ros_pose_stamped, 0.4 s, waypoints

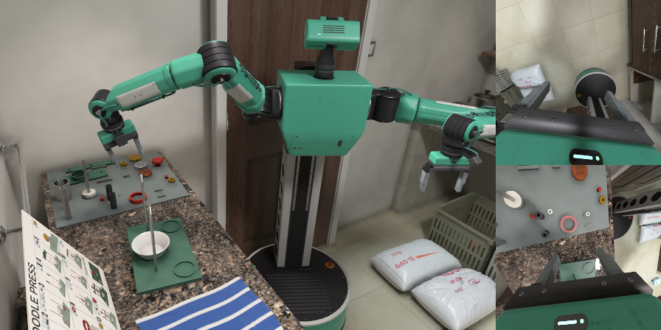R 289 -693 216, -19 21 -96, -41 87 27, 75. L 448 317 188, 0 0 -100, 0 -100 0, 110. Base. Camera 1448 -392 814, -88 7 -47, 7 100 3
right_pose: {position: {x: 0.2894, y: -0.6928, z: 0.2164}, orientation: {x: 0.220, y: -0.965, z: -0.126, w: 0.068}}
right_gripper: {position: 0.0751}
left_pose: {position: {x: 0.4480, y: 0.3170, z: 0.1882}, orientation: {x: -1.000, y: -0.001, z: 0.001, w: 0.000}}
left_gripper: {position: 0.1100}
base: {forward: 0.0000, left: 0.0000, turn_left: 0.000}

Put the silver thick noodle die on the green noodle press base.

right_pose: {position: {x: 0.1511, y: -0.7102, z: 0.1545}, orientation: {x: 0.341, y: -0.935, z: -0.051, w: 0.087}}
left_pose: {position: {x: 0.4481, y: 0.3172, z: 0.1881}, orientation: {x: -1.000, y: -0.001, z: 0.001, w: 0.000}}
